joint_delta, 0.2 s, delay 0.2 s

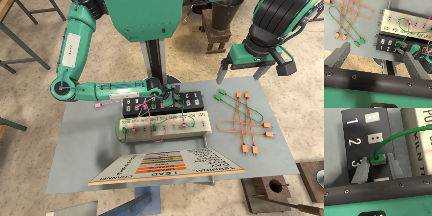R joints 68 20 -100 110 59 -45 7, 423 117 66, 2 59 -81, 100 -2 1, 38. L joints 120 52 -102 105 110 -97 52, 545 279 416, 0 0 -100, 0 -100 0, 110. Torso joints 690. Camera 818 36 818, -44 -2 -90, 9 99 -7

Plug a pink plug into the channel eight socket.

R511511505517510492501500
